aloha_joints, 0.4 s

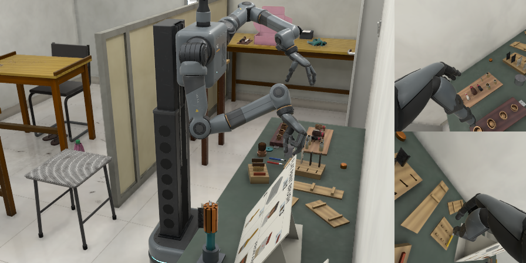R joints 3 13 -9 116 -20 -96 12, 489 -345 167, -20 -40 -90, 96 -28 -9, 7, tips 16 30 124, 25 62 125, 6 44 75, -13 40 67. L joints 60 100 -63 126 -99 43 -137, 472 192 284, -3 -16 -99, -98 18 0, 96, tips 17 13 122, 29 -106 123, 6 -107 125, -18 -107 121. Torso joints 719. Base. Camera 583 -1856 885, -27 88 -39, 96 29 -1
[1.045, 1.751, -1.104, 2.207, -1.728, 0.746, -2.391, 1.00, 0.017, 0.013, 0.122, 0.029, -0.106, 0.123, 0.006, -0.107, 0.125, -0.018, -0.107, 0.121, 0.059, 0.234, -0.158, 2.020, -0.353, -1.675, 0.216, 0.07, 0.016, 0.030, 0.124, 0.025, 0.062, 0.125, 0.006, 0.044, 0.075, -0.013, 0.040, 0.067, 0.719, 0.000, 0.000, 0.000]

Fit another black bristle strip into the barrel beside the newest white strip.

[1.046, 1.753, -1.103, 2.207, -1.724, 0.746, -2.393, 1.00, 0.017, 0.013, 0.122, 0.029, -0.106, 0.124, 0.006, -0.107, 0.125, -0.018, -0.107, 0.121, 0.181, 0.212, -0.374, 1.896, -0.389, -1.718, 0.395, 0.07, 0.016, 0.030, 0.124, 0.025, 0.063, 0.125, 0.006, 0.044, 0.075, -0.013, 0.041, 0.067, 0.718, 0.000, 0.000, 0.000]
